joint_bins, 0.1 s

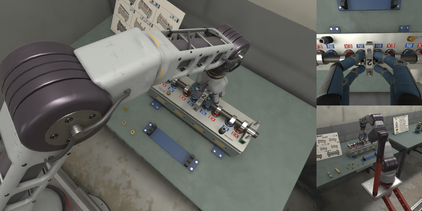R joints 15 42 74 0 64 -105, 900 -172 1058, 0 0 -100, -1 100 0, 22, tips 19 -19 146, 18 19 146, -18 19 146, -18 -18 146. Torso joints 470. Base. Camera 558 -249 1639, 32 28 -91, 65 -76 -1

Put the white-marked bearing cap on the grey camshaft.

128 128 128 128 128 128 49 128 128 128 128 128 128 128 128 128 128 128 128 128 128 128 128
